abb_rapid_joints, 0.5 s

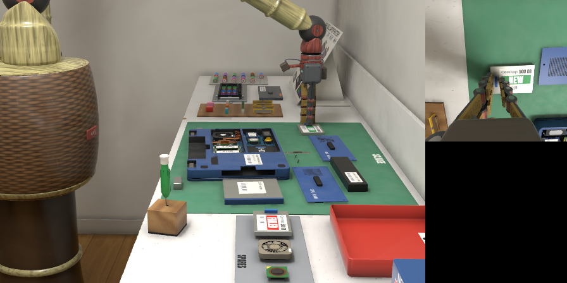R joints -27 71 12 38 0 59 12, 759 380 29, 0 0 -100, 26 -96 0, 14. Torso joints 300. Base. Camera 939 -1522 511, -24 93 -28, 97 25 -1
MoveAbsJ [-27.5,71.1,11.7,37.8,0.0,59.3,12.1], vmax, fine, tool0;
g_MoveTo 14.0;
Set_torso [299.5];
Set_base [0.0,0.0,0.0];

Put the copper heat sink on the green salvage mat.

MoveAbsJ [-27.4,67.8,12.2,39.9,0.0,60.0,12.0], vmax, fine, tool0;
